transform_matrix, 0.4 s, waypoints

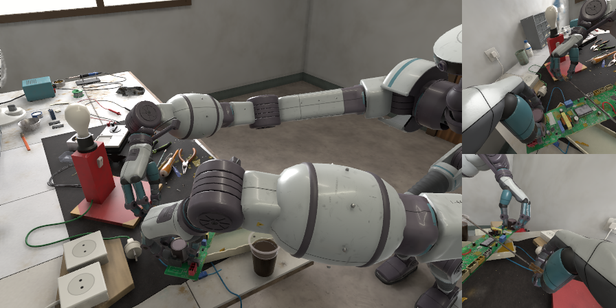R 1040 -274 50, -7 39 -92, 76 62 21, 11, tips 22 41 153, 30 73 154, 5 72 155. L 1041 -70 95, -17 -15 -97, -74 68 2, 25, tips 20 -33 153, 31 -78 154, 5 -79 154. Camera 1165 380 603, -41 -74 -53, -86 50 -2
right matrix: -0.650 0.757 -0.067 1.040 0.680 0.618 0.395 -0.274 0.340 0.211 -0.916 0.050; gripper: 0.011; thumb: 0.022 0.041 0.153; index: 0.030 0.073 0.154; middle: 0.005 0.072 0.155
left matrix: -0.656 -0.736 -0.168 1.041 -0.720 0.677 -0.155 -0.070 0.227 0.019 -0.974 0.095; gripper: 0.025; thumb: 0.020 -0.033 0.153; index: 0.031 -0.078 0.154; middle: 0.005 -0.079 0.154

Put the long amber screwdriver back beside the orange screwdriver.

right matrix: -0.527 0.849 -0.031 0.999 0.781 0.499 0.376 -0.321 0.334 0.174 -0.926 0.099; gripper: 0.000; thumb: 0.023 0.061 0.146; index: 0.030 0.062 0.150; middle: 0.006 0.063 0.151
left matrix: -0.655 -0.736 -0.170 1.040 -0.719 0.677 -0.157 -0.070 0.231 0.019 -0.973 0.096; gripper: 0.010; thumb: 0.023 -0.064 0.143; index: 0.030 -0.059 0.147; middle: 0.006 -0.067 0.149
